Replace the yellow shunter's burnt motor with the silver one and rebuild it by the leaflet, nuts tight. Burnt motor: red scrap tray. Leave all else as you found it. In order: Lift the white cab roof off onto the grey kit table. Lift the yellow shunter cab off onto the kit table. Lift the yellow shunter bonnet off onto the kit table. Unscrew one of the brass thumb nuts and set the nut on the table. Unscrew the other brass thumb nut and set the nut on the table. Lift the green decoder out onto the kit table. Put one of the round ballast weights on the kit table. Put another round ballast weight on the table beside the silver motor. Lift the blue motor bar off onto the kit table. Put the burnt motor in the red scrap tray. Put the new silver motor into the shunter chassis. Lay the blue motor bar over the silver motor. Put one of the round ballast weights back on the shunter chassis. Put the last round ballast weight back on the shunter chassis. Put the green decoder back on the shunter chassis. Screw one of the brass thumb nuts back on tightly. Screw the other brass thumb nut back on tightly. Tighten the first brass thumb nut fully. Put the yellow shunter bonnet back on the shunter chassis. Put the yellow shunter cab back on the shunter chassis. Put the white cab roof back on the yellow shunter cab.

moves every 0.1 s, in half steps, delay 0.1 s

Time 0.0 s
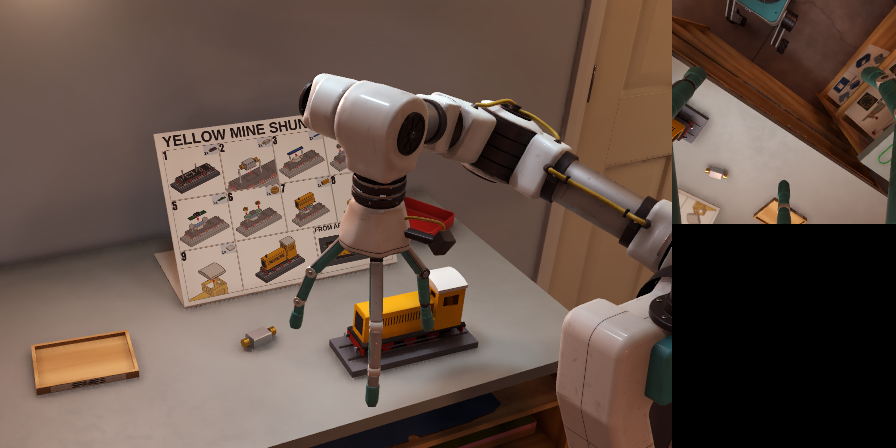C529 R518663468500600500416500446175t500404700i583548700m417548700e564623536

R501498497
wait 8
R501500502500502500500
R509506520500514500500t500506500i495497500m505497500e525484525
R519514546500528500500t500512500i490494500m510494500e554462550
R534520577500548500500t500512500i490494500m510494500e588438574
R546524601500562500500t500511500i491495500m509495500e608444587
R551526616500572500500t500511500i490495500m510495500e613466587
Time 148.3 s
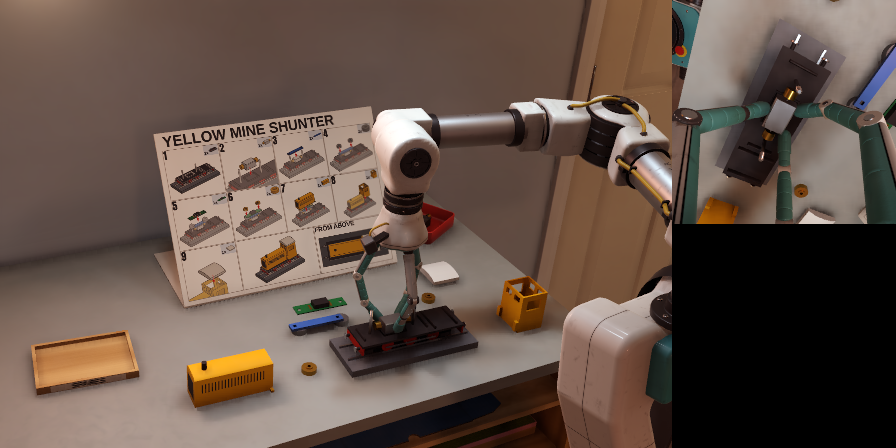C529 R534705543500600500463500593029t500476700i516510699m483511699e617632573

R499472496t500498500i502501500m498501500
R496444499t500498500i503501500m498501500
R482426504t500496500i506503500m495502500
R464426512t500498500i506503500m495502500
R438450522500498500500t500499500m496502500
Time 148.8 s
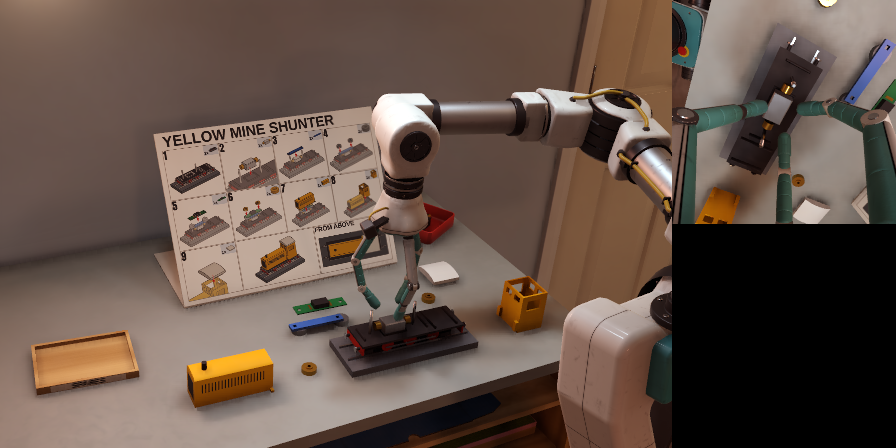C529 R533697544500600500463500593038t500472700i521512699m479513699e617629572

R412476533500496500500
R395508541e420506474
R390532542500496500500i501500500
R395554541503496501500
R409572536503496501500
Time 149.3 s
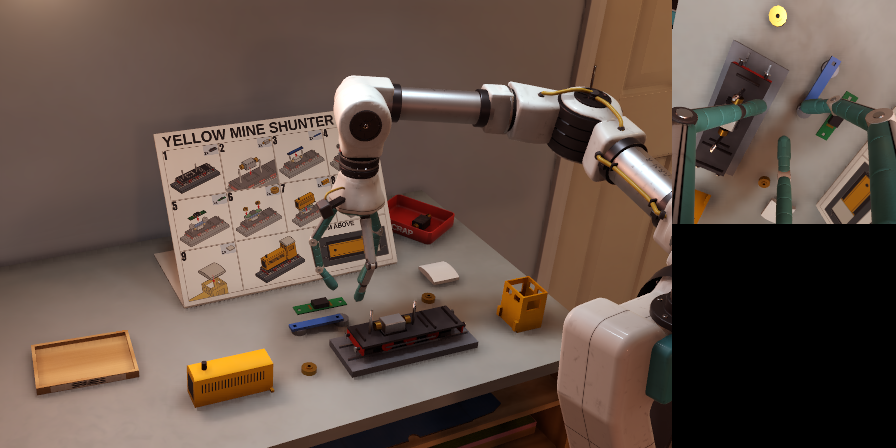C529 R515695551501600499461501592043t500472700i524514699m476514699e604627568

R433582526503496501500
R455582517
R477558507
R490532501
R497510499
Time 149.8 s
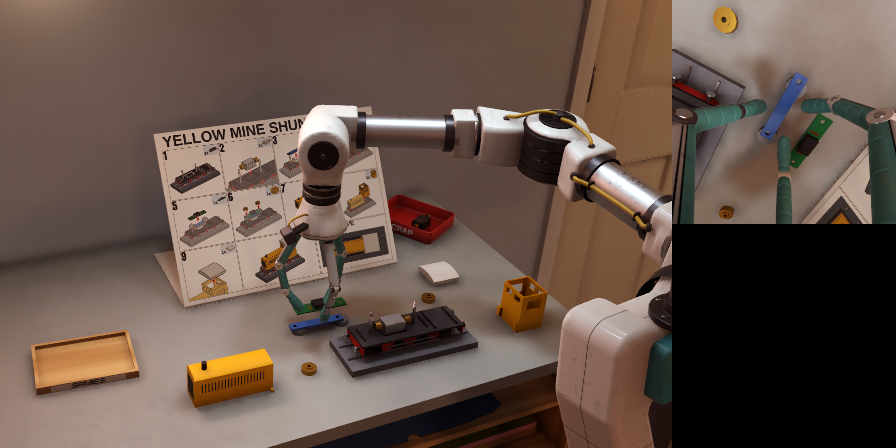C529 R504710555501600500460501591043t500472700i524514699m476514699e592635563

hold
hold
hold
R499518498t500505500i496498500m504498500
R501534497
R501536497
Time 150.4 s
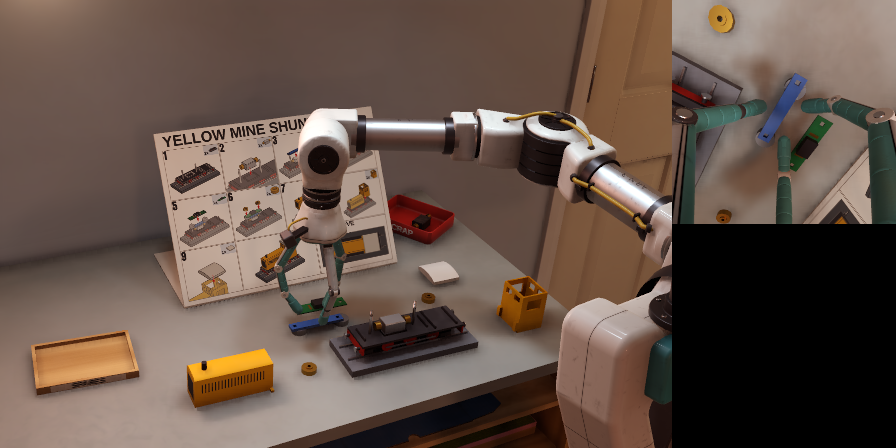C529 R503711556500600500460500591042t500473700i524513699m476514699e592636564

Rt500505499i495497499m505497499
Rt500500499i499500500m500499500
Rt500499500
Ri502501501
hold
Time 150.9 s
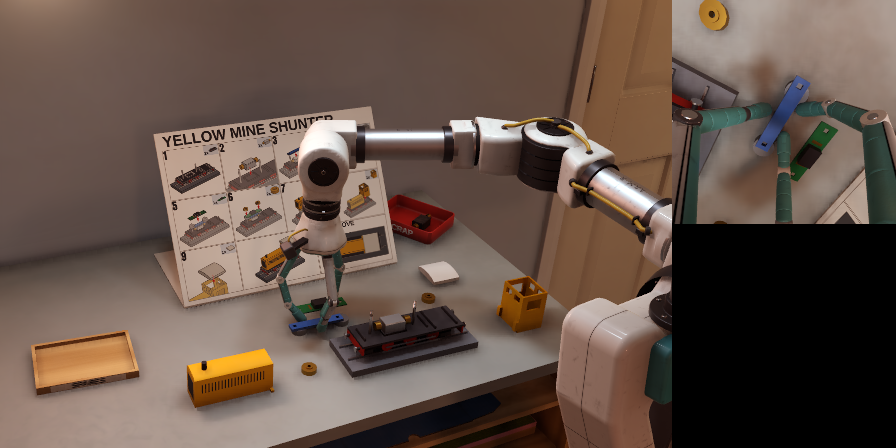C529 R504716556500600500460500591032t500478699i519511699m480511699e592639564

Rt500505500i497498500m504498500
hold
Rt500505500i496497500m504498500
Rt500505500i497498500m504498500
Ri497498500m504498500
Rt500502499m502499499
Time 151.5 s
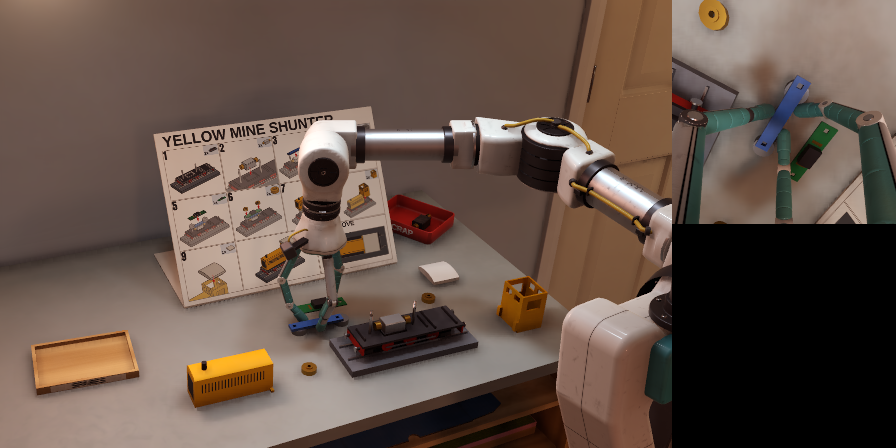C529 R504716556500600500460500591024t500482700i516509699m484509699e592639564

Rt500504498i495496498m505496498
Rm504496498
Rt500506499i495496499m504496499
Ri496497499m504497499
hold
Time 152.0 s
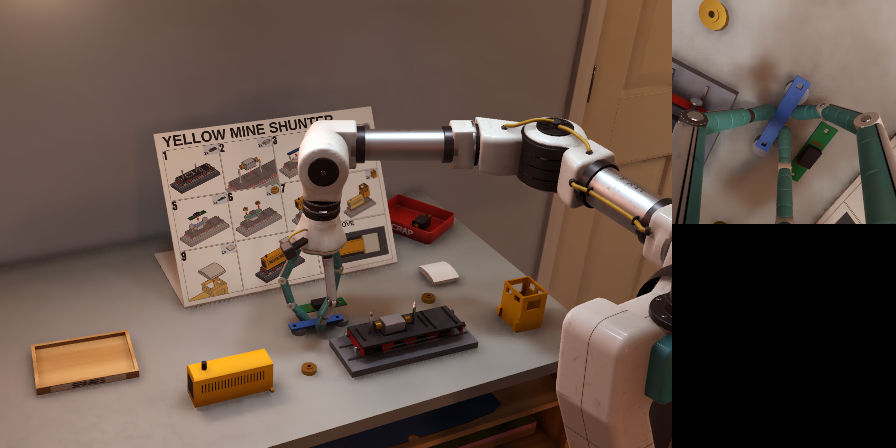C529 R504716556500600500460500591019t500483699i513508699m487508699e592639564

R499498498
hold
hold
R501476497
R506452494
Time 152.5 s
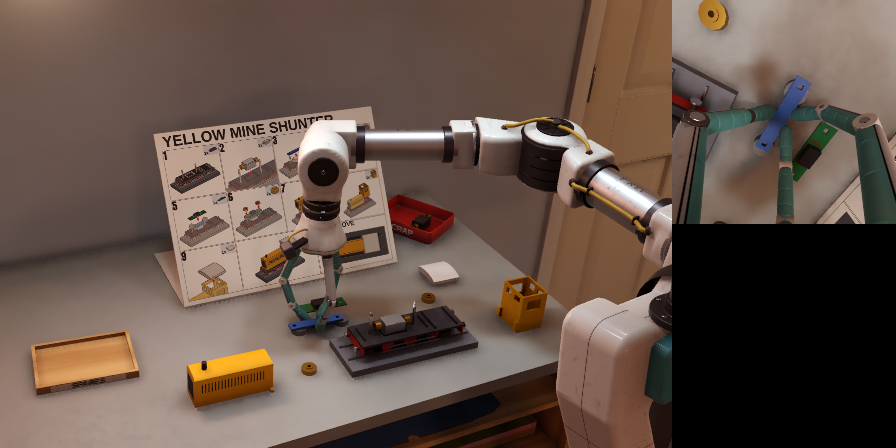C529 R504716556500600500460500591017t500483700i511509699m489509699e592639564

R530428484
R560418470
R589418458
R608422450
R615430446
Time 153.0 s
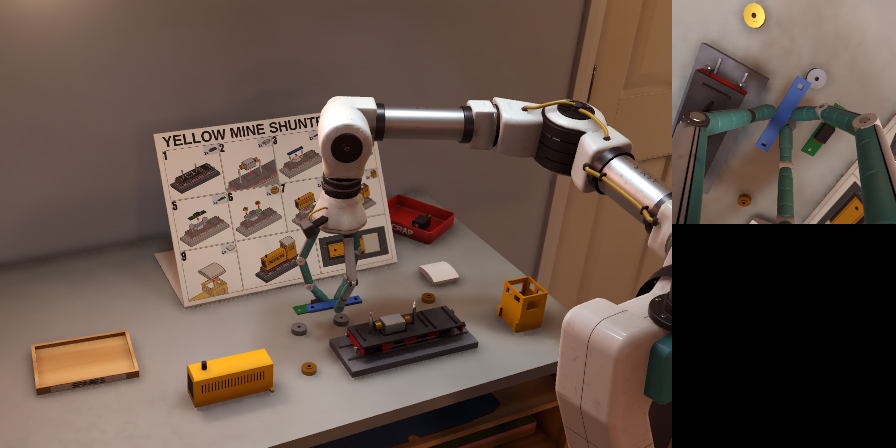C529 R513703552500600500460500591017t500483700i511509699m489509699e599632567

R613442446e590468525
R596466454e576478519
R573488466
R541500478
R519504487i498496499m501496499
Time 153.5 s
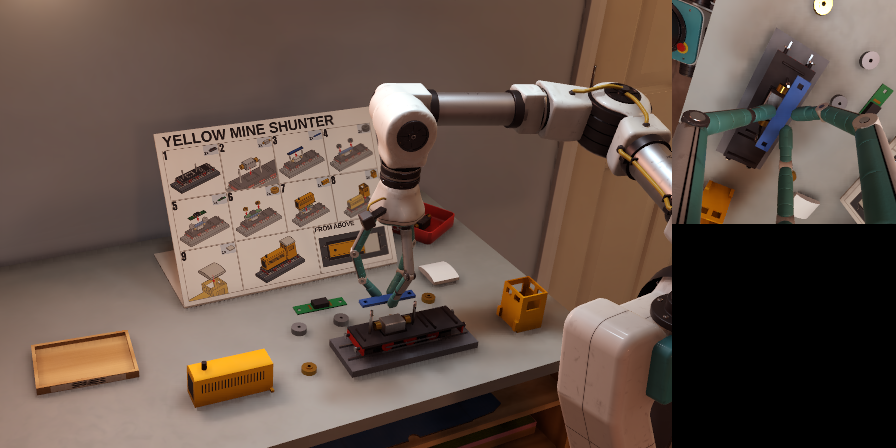C529 R532695543499600501460499591017t500483700i511509699m489509699e616626572

hold
hold
hold
hold
R499500498500498500500
R499502498500496500500
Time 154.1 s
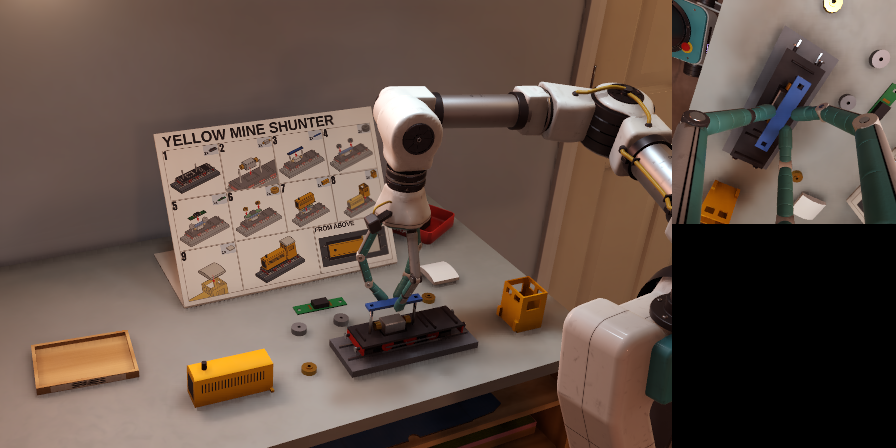C529 R534695542500600500460500591017t500483700i511509699m489508698e617627572

R499504498
R501504497
R501504496
R501504496
hold
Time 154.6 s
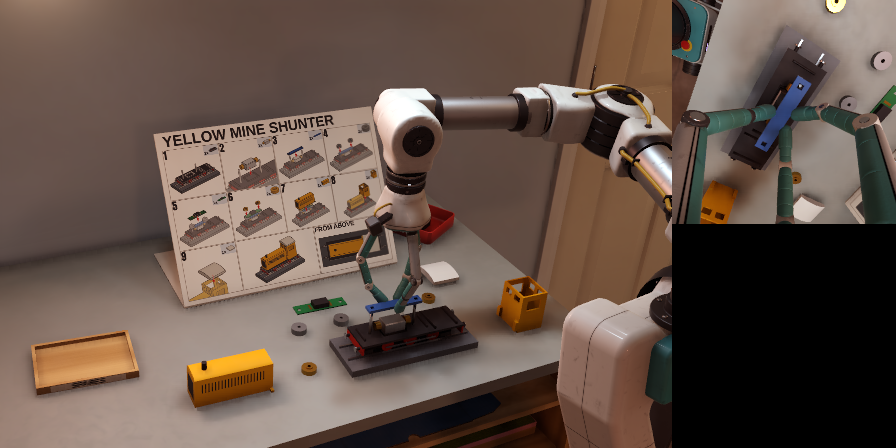C529 R534696542500600500458500591017t500483700i511509699m489508698e617627572

hold
hold
R499498498i499495499
hold
hold
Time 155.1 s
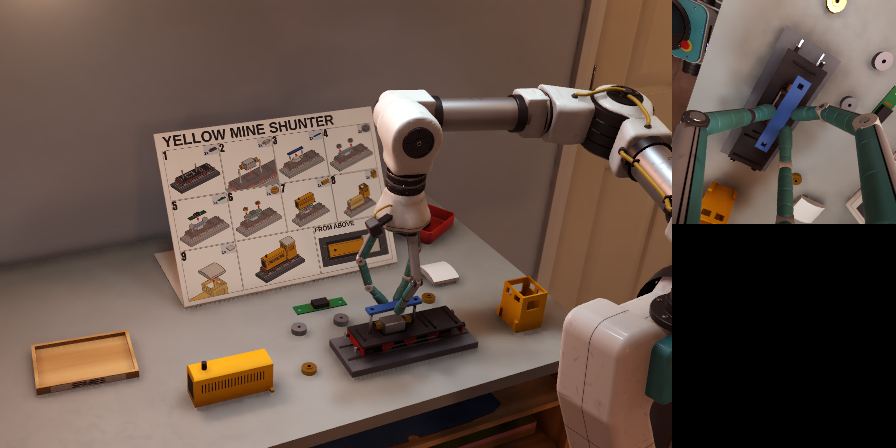C529 R534697542500600500458500591017t500483700i511508699m489508698e617627572

hold
R497498499
R497498497
hold
R499498496i498497499m502497499
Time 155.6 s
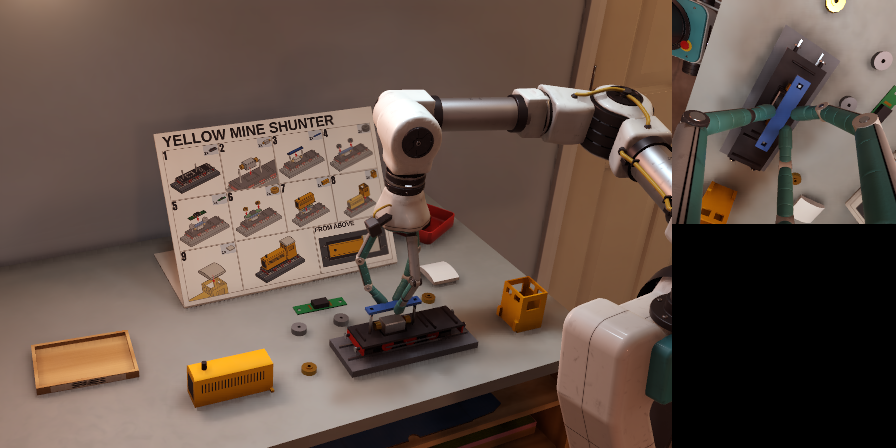C529 R534697543500600500458500591017t500483700i511508699m489508698e617627572

R501498497
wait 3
R499508496
R499520496
R499526496
R499524498
hold
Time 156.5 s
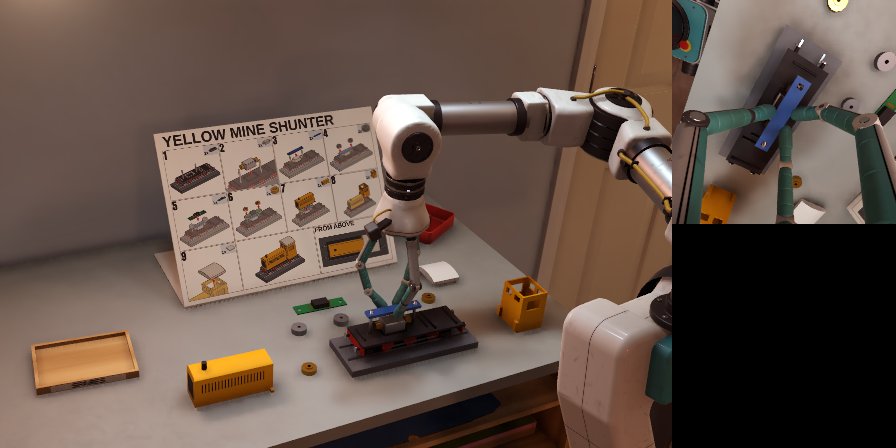C529 R534699542500600500458500591017t500483700i511509699m489508698e617629572

hold
hold
hold
Rt500504498i498497499m501498499
R499498496500498500500t500501500i499499500m500499500
Rt500499500i501500500m499500500
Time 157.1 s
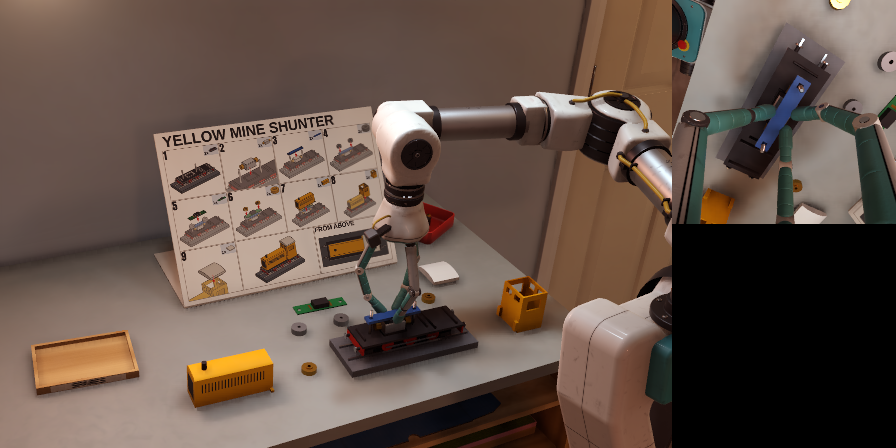C529 R534701543500600500458500591017t500483700i511509699m489509698e617630573

R499494496500500500500t500499500i502501500m499501500
R497472497t500498500m498501500
R489448499t500498500i503501500m497501500
R466438507t500495500i505502500m494503500
R441446513t500494500i507503501m493503501
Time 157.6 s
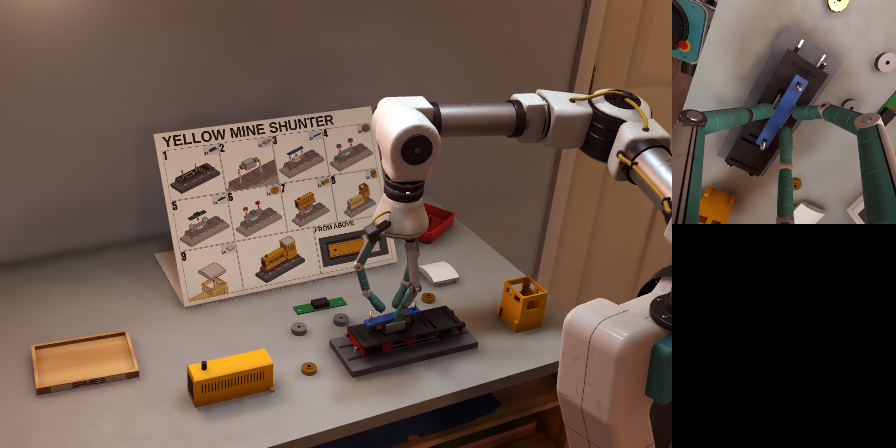C529 R533698542500600500458500591022t500480700i513510699m487510698e617629572

R410472521t500496500i506502501m494502501
R390498525m496501501
R380524527i502500500
R378542527503502501500
R387560527m499500500
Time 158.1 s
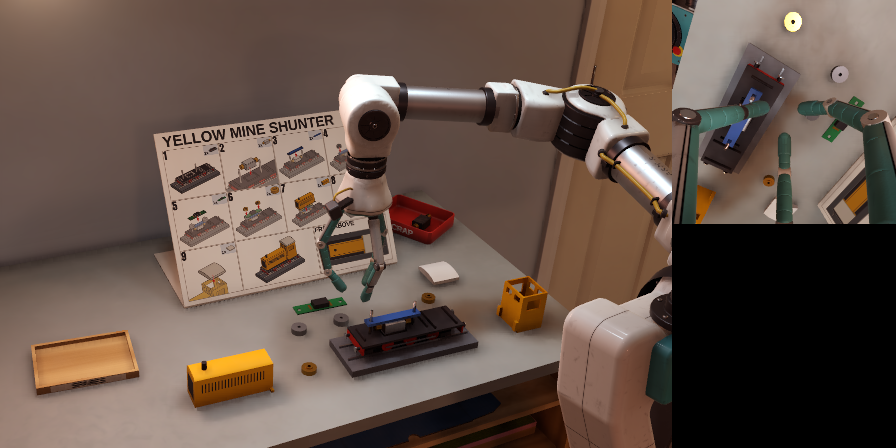C529 R517693547501600499458501591036t500475700i520512700m479513700e603627567

R399574525
R424586519
R447584511
R472562505
hold
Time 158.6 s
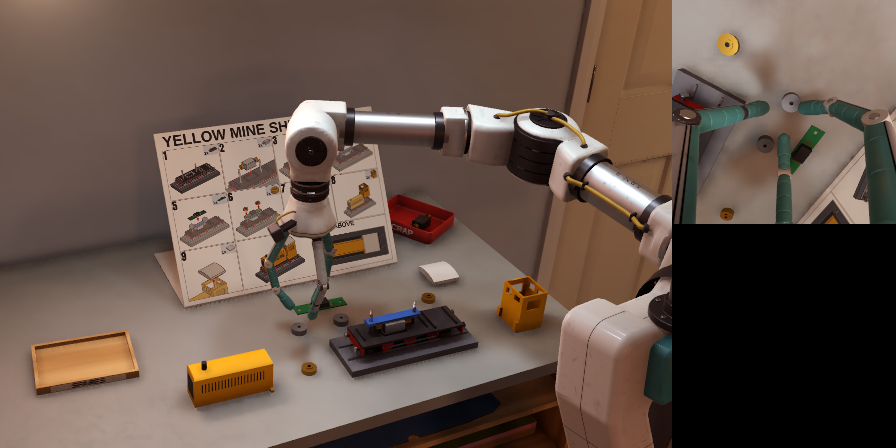C529 R498708551501600500459501591037t500475700i521512699m479513700e587635560

R497512499501500502500
hold
hold
hold
R499518496
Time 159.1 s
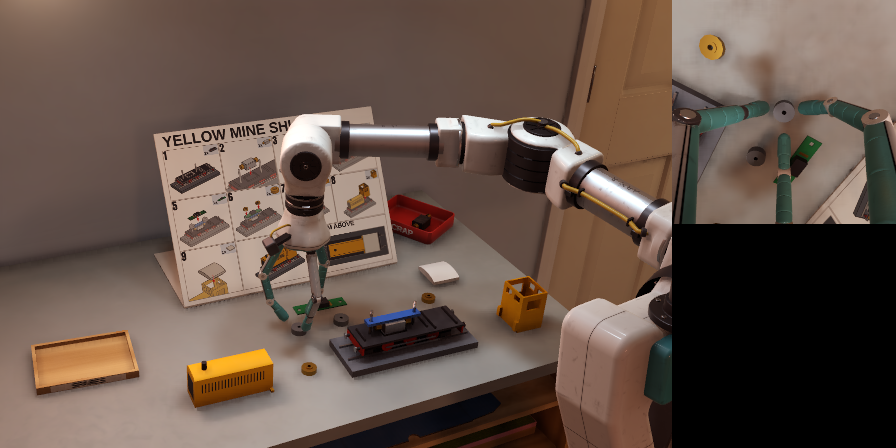C529 R497712552500600500459500591037t500475700i521512699m479513700e586638560

R499534496
R501536497
hold
hold
hold
